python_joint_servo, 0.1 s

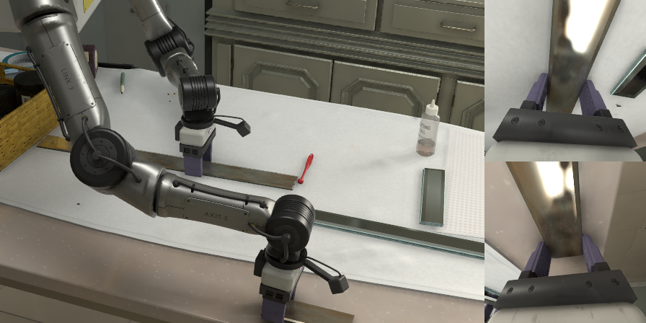R joints 29 39 -17 59 43 -89 6, 513 -529 13, -7 2 -100, -25 -97 0, 55. L joints 24 2 -69 96 23 -103 61, 314 -89 16, 1 0 -100, -19 -98 0, 56. Torso joints 385. Camera 518 -1604 950, -6 85 -52, 100 8 2
right.servo_j([0.504, 0.689, -0.289, 1.024, 0.748, -1.546, 0.111])
right.gripper.move(0.055)
left.servo_j([0.422, 0.028, -1.201, 1.680, 0.406, -1.791, 1.069])
left.gripper.move(0.056)
torso.move(0.385)

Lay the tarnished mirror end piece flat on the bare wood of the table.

right.servo_j([0.505, 0.688, -0.290, 1.020, 0.746, -1.542, 0.110])
right.gripper.move(0.071)
left.servo_j([0.422, 0.029, -1.201, 1.681, 0.406, -1.791, 1.069])
left.gripper.move(0.046)
